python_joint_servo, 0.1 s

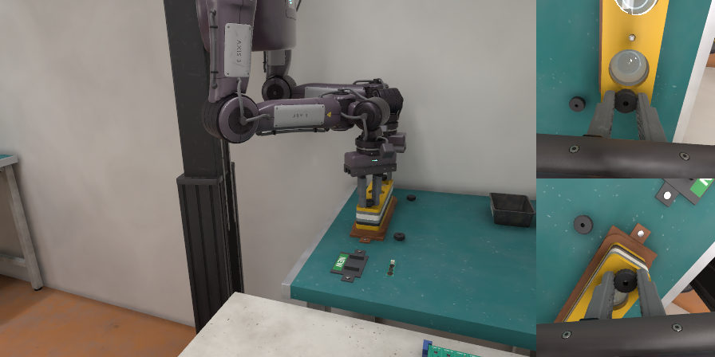R joints -9 6 -43 100 66 -88 42, 317 -73 88, 0 0 -100, -90 -44 0, 23. L joints -7 2 -7 97 -65 -88 -31, 362 130 88, 0 0 -100, -98 22 0, 22. Torso joints 902. Base. Camera 278 -992 446, -21 93 -31, 98 20 -5
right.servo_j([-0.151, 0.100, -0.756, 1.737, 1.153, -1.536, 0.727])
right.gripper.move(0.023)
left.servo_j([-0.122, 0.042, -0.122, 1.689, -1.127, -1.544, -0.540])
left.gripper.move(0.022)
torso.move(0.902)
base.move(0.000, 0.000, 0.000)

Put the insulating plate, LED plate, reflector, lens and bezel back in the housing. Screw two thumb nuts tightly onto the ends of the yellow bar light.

right.servo_j([-0.144, 0.088, -0.759, 1.724, 1.216, -1.533, 1.146])
right.gripper.move(0.015)
left.servo_j([-0.102, 0.040, -0.114, 1.672, -1.239, -1.543, -0.926])
left.gripper.move(0.015)
